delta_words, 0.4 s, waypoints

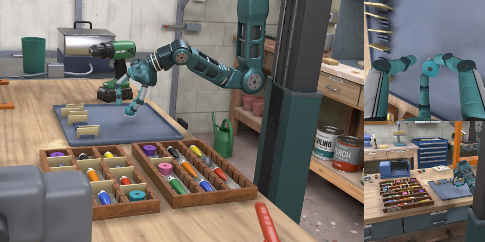R -142 426 1469, -40 92 -1, 92 40 1, 38, tips 0 -26 152, 24 14 153, -25 14 153. Base. Camera 490, 2 30 95, 100 -8 0

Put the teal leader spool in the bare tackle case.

R right 36 up 22 near 57 tipnear 1 ccw 3 tipright 1 close 3t500499500i498499500m503498499 B500500500
